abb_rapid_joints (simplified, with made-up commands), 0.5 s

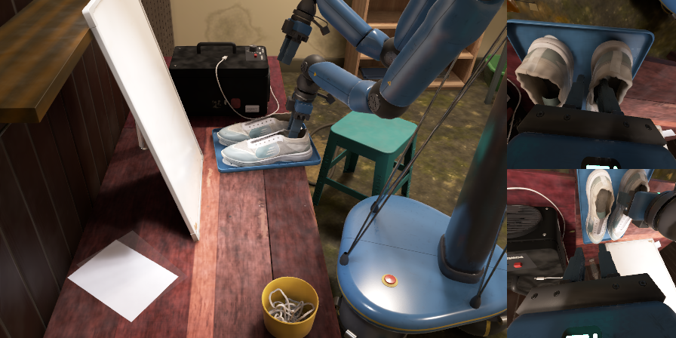R joints 18 11 110 29 -109 -40, 523 -252 250, 29 38 -88, -59 79 15, 28. L joints -47 21 67 -13 -84 67, 454 -111 68, 21 10 -97, -33 95 3, 28. Torso joints 497. Base. Camera 239 1090 825, 22 -77 -60, -96 -28 1
T_ROB_R: MoveAbsJ [17.9,11.3,110.1,28.7,-108.9,-39.9], v10, fine, tool0;
T_ROB_R: g_MoveTo 27.8;
T_ROB_L: MoveAbsJ [-46.8,20.8,67.1,-12.8,-84.2,66.5], v10, fine, tool0;
T_ROB_L: g_MoveTo 28.4;
Set_torso [496.5];
Set_base [0.0,0.0,0.0];

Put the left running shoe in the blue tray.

T_ROB_R: MoveAbsJ [17.9,11.3,110.1,28.6,-109.0,-39.9], v10, fine, tool0;
T_ROB_L: MoveAbsJ [-47.1,13.0,92.8,-13.7,-99.9,62.9], v300, fine, tool0;
Set_base [0.0,-0.1,0.0];
